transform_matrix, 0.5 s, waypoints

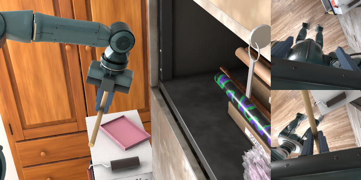R 426 -274 1210, -16 26 -95, 46 -84 -30, 13. L 288 -12 1451, 0 0 -100, 0 -100 0, 110. Camera -195 -819 1732, 71 49 -50, 55 -83 -5
right matrix: 0.874 0.460 -0.155 0.426 0.485 -0.835 0.259 -0.274 -0.011 -0.301 -0.953 1.210; gripper: 0.013
left matrix: 1.000 0.001 0.001 0.288 0.001 -1.000 -0.001 -0.012 0.001 0.001 -1.000 1.451; gripper: 0.110

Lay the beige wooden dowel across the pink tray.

right matrix: 0.997 -0.068 0.030 0.570 -0.075 -0.906 0.417 -0.212 -0.001 -0.418 -0.908 1.107; gripper: 0.012
left matrix: 1.000 0.000 0.000 0.288 0.000 -1.000 0.000 -0.012 0.000 0.000 -1.000 1.451
